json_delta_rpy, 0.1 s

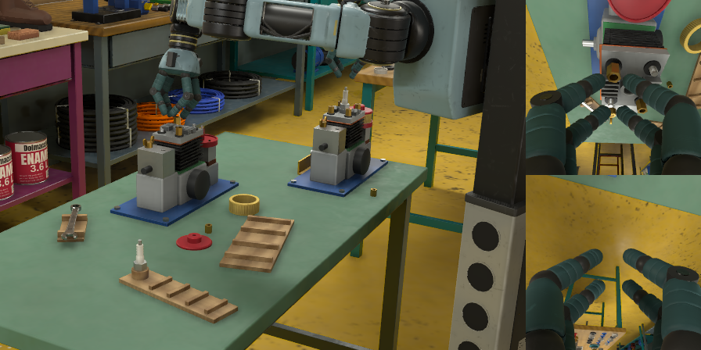R 548 -247 220, 16 -25 -96, 84 54 0, 19, tips 19 -18 131, 19 17 131, -19 17 131, -19 -17 131. L 551 322 195, -11 27 -96, -93 -38 0, 16, tips 19 17 131, 19 -16 131, -19 -10 129, -19 11 129. Base. Camera -837 1414 648, 67 -67 -32, -69 -72 3

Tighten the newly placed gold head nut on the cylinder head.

{"right": {"grip": 0.16}, "left": {"position": {"x": -2.2, "y": -3.2, "z": -0.3}, "rotation": {"roll": 0.2, "pitch": 0.0, "yaw": 12.5}, "grip": 0.16, "index": {"index_x": 0.0, "index_y": -1.2, "index_z": 0.0}, "middle": {"middle_x": 0.0, "middle_y": -0.9, "middle_z": 0.1}}}
